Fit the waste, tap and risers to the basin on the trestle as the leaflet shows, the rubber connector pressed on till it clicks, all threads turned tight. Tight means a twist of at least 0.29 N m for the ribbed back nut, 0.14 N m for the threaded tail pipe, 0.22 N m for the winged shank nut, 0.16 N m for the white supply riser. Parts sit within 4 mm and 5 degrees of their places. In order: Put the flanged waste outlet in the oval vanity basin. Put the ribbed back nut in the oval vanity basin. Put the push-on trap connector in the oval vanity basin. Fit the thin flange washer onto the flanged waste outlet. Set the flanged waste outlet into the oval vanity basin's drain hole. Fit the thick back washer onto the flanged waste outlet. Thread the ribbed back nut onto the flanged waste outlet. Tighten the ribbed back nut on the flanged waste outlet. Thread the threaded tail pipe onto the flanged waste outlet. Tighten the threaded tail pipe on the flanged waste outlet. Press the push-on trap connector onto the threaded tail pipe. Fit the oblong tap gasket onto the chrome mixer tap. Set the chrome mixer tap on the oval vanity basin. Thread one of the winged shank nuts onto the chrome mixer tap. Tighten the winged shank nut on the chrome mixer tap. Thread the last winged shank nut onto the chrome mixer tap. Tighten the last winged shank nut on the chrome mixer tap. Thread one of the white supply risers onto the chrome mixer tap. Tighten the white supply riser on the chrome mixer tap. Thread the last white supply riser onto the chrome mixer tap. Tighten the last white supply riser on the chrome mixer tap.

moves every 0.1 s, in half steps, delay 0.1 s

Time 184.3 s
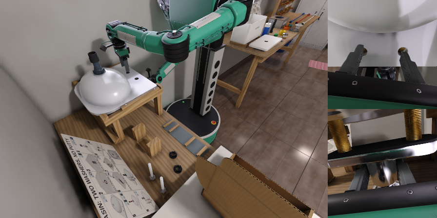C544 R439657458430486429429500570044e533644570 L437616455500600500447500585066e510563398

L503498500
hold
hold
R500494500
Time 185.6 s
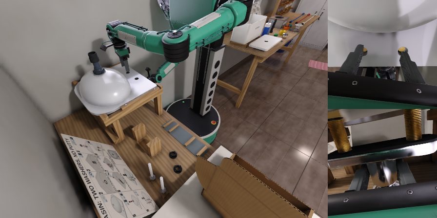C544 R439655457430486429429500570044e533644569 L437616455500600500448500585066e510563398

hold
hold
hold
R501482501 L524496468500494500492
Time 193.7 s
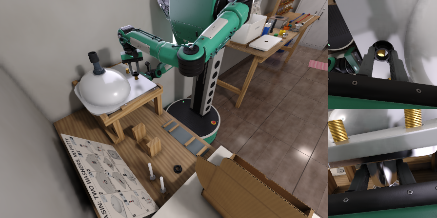C544 R439644457430487430429500571044e538642567 L453620445500600500404500473026e524571386

L507498501
hold
L504498501
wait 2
L499504513
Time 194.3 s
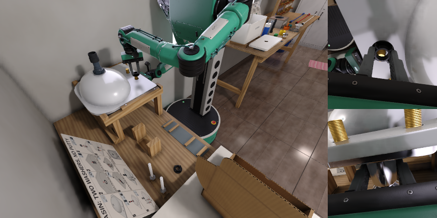C544 R439644457430487430429500571044e538642567 L453620445500600500404500473026e525571386

L495510526
L494512530
L494512527e484502515
L499510516
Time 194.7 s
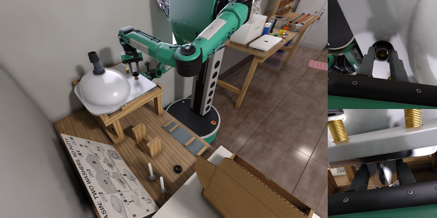C544 R439644457430487430429500571044e538642567 L452622449500600500404500473026e522573389

L502508507
L503508503
L504508501
hold
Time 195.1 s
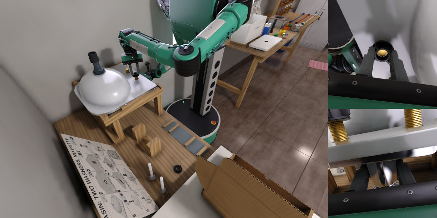C544 R439644457430487430429500571044e538642567 L451624451500600500404500473026e521573390

hold
L504504501500546500500
L504502501500594500500
L504502501500610500500e497482497
L504502501500612500500
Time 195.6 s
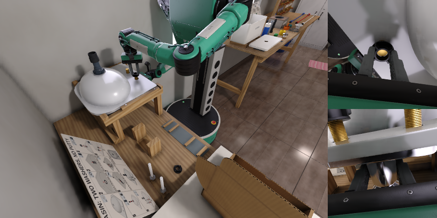C544 R439644457430487430429500571044e538642567 L451625451500600500400500508026e521572389

L504502501500614500500e497480497
L504502501500612500500
L504502501500612500500
L504502501500612500500e494482500
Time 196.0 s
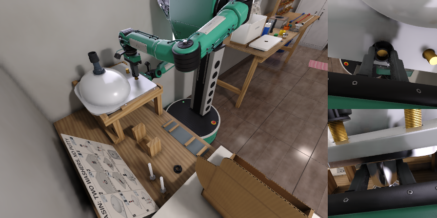C544 R439644457430487430429500571044e538642567 L451625451500600500441500580026e520567389

L504502501500612500500
L504500501500612500500
L504500501500612500500
L504500501500612500500e497486500
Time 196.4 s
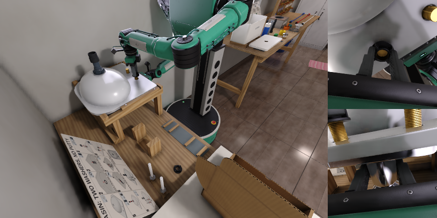C544 R439644457430487430429500571044e538642567 L451625451500600500522500598026e520564388

L504500501500612500500
L504500501500612500500
L504498501500612500500
L504498501500610500500e497486500
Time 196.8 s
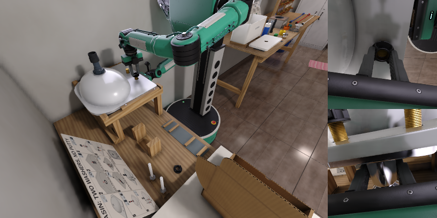C544 R439644457430487430429500571044e538642567 L451625451500600500588500547026e519561388

L504496501500610500500
L504496501500610500500
L504494501500612500500e496486502
L504492501500612500500
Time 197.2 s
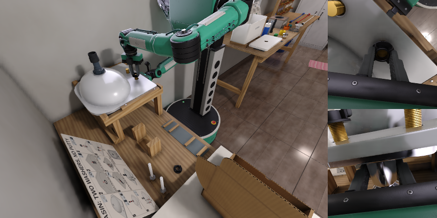C544 R439644457430487430429500571044e538642567 L451625451500600500593500464026e519559388

L504490501500610500500
L504490501500602500500
L504490501500564500500
L504488501500522500500
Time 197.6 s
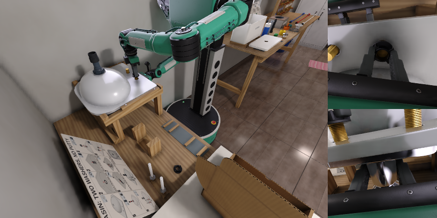C544 R439644457430487430429500571044e538643567 L451625451500600500536500407026e519557388

hold
L504490501
L504490501500500500524
hold
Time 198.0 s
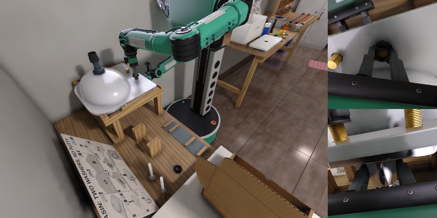C544 R439644457430487430429500571044e538643568 L451625451500600500527500404026e519557388

hold
hold
L501500501500492500500
L503504503500452500500e497500503
